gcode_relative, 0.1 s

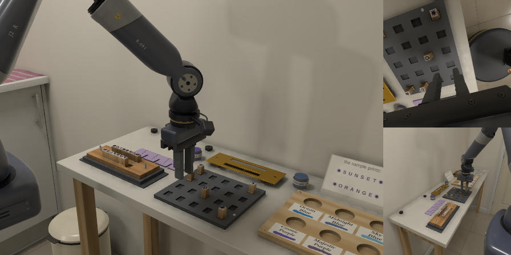R 444 -235 84, 0 0 -100, -99 -14 -1, 26. Camera -95 -801 493, 66 66 -36, 71 -70 1

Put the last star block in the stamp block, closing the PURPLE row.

G91 G1 X1.7 Y-22.4 Z-0.2
